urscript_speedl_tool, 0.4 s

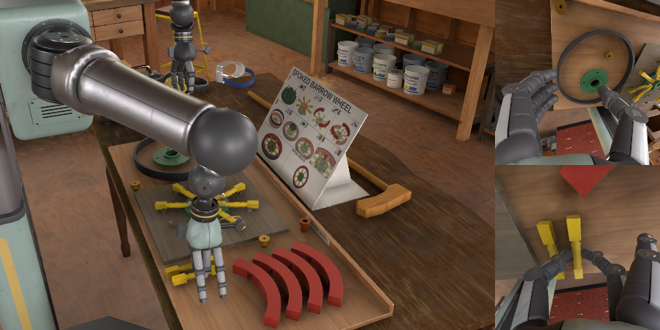R -113 791 907, -11 99 -6, 39 -1 -92, 11, tips 0 -17 145, 23 92 138, 0 12 147, -23 96 135. L -205 630 1628, 2 97 -24, 44 -23 -87, 64, tips 0 42 145, 23 -39 147, 0 -39 147, -23 -39 147. Base. Camera 1587, 0 49 87, 100 0 0

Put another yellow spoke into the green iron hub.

speedl(in_tool([-0.009, -0.065, -0.126, -0.03, 0.01, -0.13]), a=5) # right
rq_move(255) # right
set_thumb([0.000, 0.000, 0.000]) # right
set_index([0.000, -0.007, 0.004]) # right
set_middle([0.000, 0.000, 0.000]) # right
set_ring([0.000, 0.000, 0.000]) # right
speedl(in_tool([0.000, 0.001, 0.000, 0.00, 0.00, 0.00]), a=5) # left
rq_move(125) # left
set_thumb([0.000, 0.000, 0.000]) # left
set_index([0.000, 0.000, 0.000]) # left
set_middle([0.000, 0.000, 0.000]) # left
set_ring([0.000, 0.000, 0.000]) # left
set_base([0.000, 0.000, 0.000])
